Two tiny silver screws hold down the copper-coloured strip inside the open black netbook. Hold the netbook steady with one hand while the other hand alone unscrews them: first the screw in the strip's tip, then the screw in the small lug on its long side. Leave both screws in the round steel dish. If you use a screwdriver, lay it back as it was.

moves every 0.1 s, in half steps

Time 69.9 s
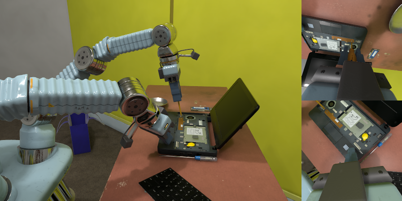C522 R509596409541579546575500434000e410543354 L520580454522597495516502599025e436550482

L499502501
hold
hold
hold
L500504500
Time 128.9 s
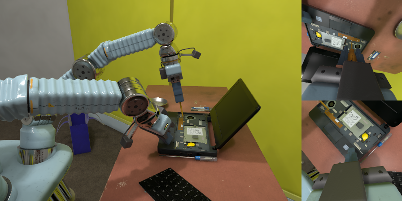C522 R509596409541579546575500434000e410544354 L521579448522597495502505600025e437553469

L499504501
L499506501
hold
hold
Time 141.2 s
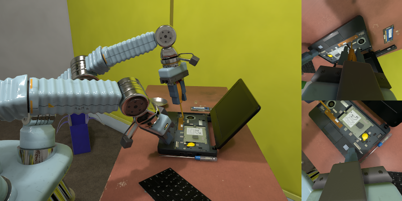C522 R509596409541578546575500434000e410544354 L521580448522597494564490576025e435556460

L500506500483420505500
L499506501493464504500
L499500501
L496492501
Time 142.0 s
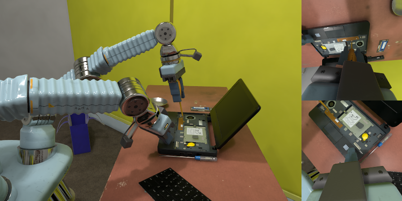C522 R509596409541579546575500434000e410544354 L520578448521598495543495590025e437557462

L496490501
hold
hold
hold
R496492498 L496496501499510499500
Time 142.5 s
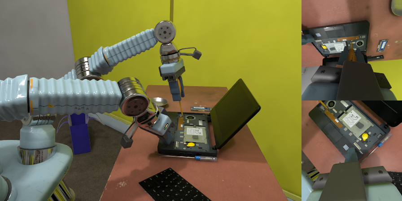C522 R509596409541579546575500434000e410544354 L520577448521598495543495590025e438557463

R492480494 L493494498499524496500
R481454491500498494500 L487490498499550493500
R472434493499494487510 L482486498498570489500
R463430507498488474509 L477486499496586487500
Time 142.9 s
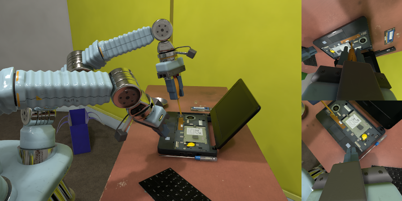C522 R505587407544576547576495436009e405541353 L518576447523596485573493568025e432551461

R457434524499484463511 L476484498496596484500e471466510
R450440535498482453500 L476484498497600479500e477470516
R447440540498480448509 L476482498495600474500e475470523
R446442544498478445500 L475482496494598470500e475470529
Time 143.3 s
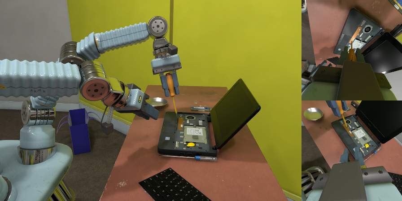C522 R496575414560560553578469446021e389534351 L514573447521592468598481509025e426544464

R446444544498478445506 L475482496493598466500
R449448542496480449500 L475482496492598461500
R456454535498482456500 L476484498493594460500
R468466527500486467500 L475484496493594457500
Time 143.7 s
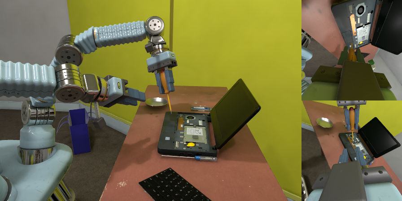C522 R487567421569542559571446455027e377531348 L510571446518586452581460457025e421538471

R477476516499490479500 L473484495491592454500
L475482493489590450500e493490534
L475484490488586446500e492490529
R499496501501498499500 L474484486486584440500e487488531
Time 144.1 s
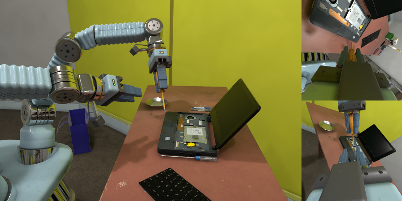C522 R485564423570535562568439458027e376532345 L505568444511577438525437426025e419535478

L474484486484580436500e486488535
L475484488482574433500e486490535
L475484488483568434500
L471484483484562438500
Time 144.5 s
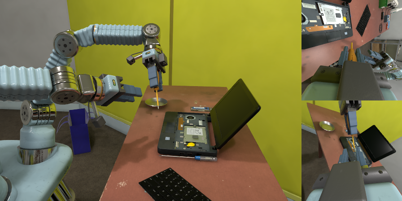C522 R485564423570535563568439459027e376533344 L500565441507564423452435442025e416533485

L467484479488552449500
L459484470490538463500
L455484466492524477500
R501500504 L456486464
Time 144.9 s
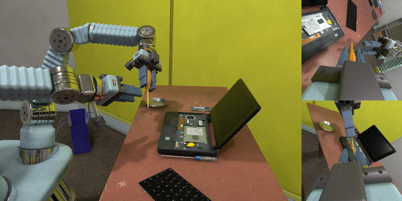C522 R485564423570535563568439459027e376533344 L492563435502557418426446460025e411531489

R504502507 L460488469499504496500
R507502510 L471490478
R508500509 L482492487
R505500506 L492494494
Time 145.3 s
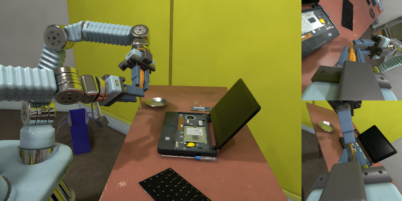C522 R487565425570535563568439459027e379533345 L487561430502557418425446461025e406528490

R501500501500500500473
R497498500
hold
hold
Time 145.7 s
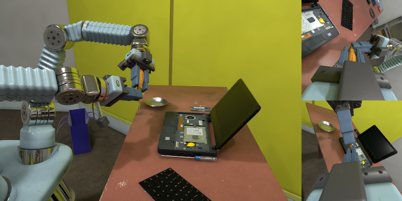C522 R487565425570535563568439458004e379533345 L487561430502557418425446461025e406528490

hold
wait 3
L499496501500500500517
hold
hold
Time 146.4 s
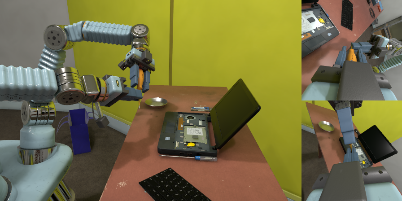C522 R487565425570535563568439459004e379533345 L487561430501558418425446461042e406528489

hold
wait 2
L498494504
L498488513
L499476531
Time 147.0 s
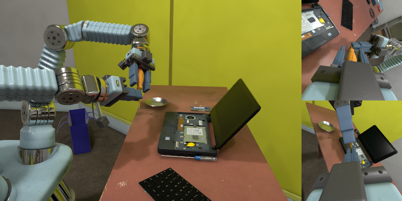C522 R487565425570535563568439459004e379533345 L487561431502557418425446461042e406528490

L496462552
R501498499500504503500 L503454571503496500500
R505502493500508506500 L512456581508492500500
R511508485502516511500 L528482569518482502493
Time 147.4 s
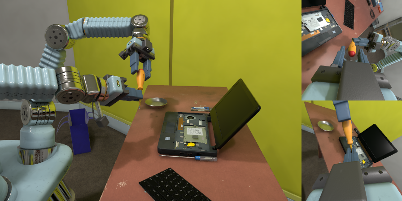C522 R487566425570535562568440458003e379532347 L487554442503559419426447459042e406528494

R518516472506526521500 L550522546529472505500e521508473
R526520466509534527500 L564554523539464507486e526510452
R526518463507536529500 L568566509542462507500e531514442
R524520459507538529500 L565568506541462506494e532518438
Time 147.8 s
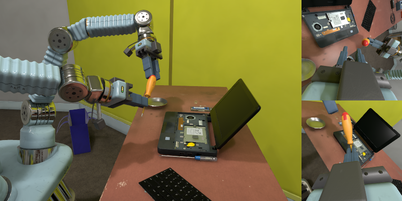C522 R492570419575545549566454441003e377528356 L499561451516577438441457432028e411530487

R526524454507542531500 L569574504544460506500
R530528453507546534500e530500521 L575580505548456508494
R532528452508548536500 L579582506551454508500
R530528450508548536500 L575580507548456508497
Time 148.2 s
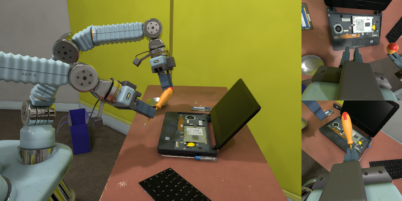C522 R498576410574561529554472421003e382527361 L514576452524592470466480408016e421538472

R529528455508546536500 L561572507539464504500
R527528456508546536500 L547562503530474503500
R526528457508546536500 L532550503517484501500
R524528459510546534500 L521542499
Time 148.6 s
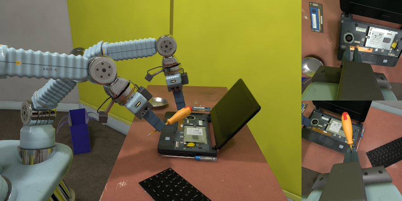C522 R503581402565575513535486407003e392529365 L523588453525597495484499401013e431550462

R526528460510544534500 L511530500501498499500
R524528461509542533500 L506518500
R526532463507540531500 L501506499
R527540467506534527500 L500500500
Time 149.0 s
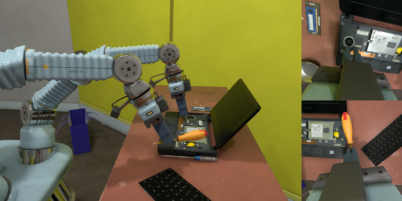C522 R509588393545589500504498400003e406535370 L526595453525597497486500401013e432551461

R529548479505522517500
R529550487502512509500
R521540497 L497496500
R513528499
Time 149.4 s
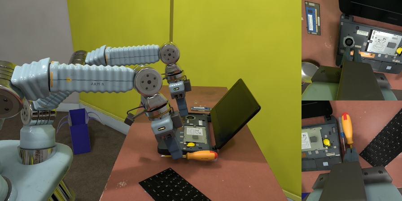C522 R514597390537593498493500400003e415541373 L526595453525597497486500401013e432551461

R504518499
R503514497
R501508499
R501504501
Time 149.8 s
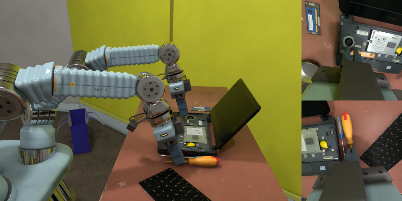C522 R516601389537593498493500400003e416542372 L526595453525597497486500401013e432551461

hold
R499500501
hold
R499500501500500500511
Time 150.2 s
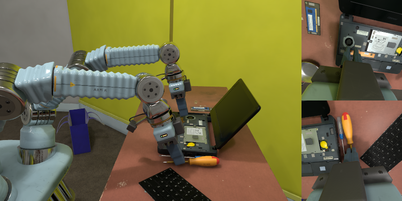C522 R516602390538593498493500400004e416542372 L526595453525597497486500401013e432551461

hold
hold
R497496500
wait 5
R496490501
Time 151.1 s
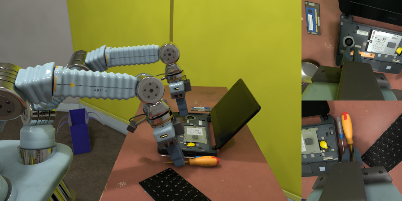C522 R516602390538593498493500400014e416542372 L526595453525597497486500401013e432551461

R493480501
R486464502
R477452505500496500500
R472444514502484496500
